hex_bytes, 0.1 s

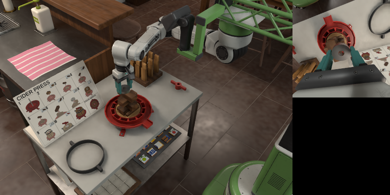R -110 907 1023, 0 100 0, -76 0 -65, 56. Base. Camera 1172, 0 69 72, 100 0 0

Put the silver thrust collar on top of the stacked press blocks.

79878A816800800800836800800800
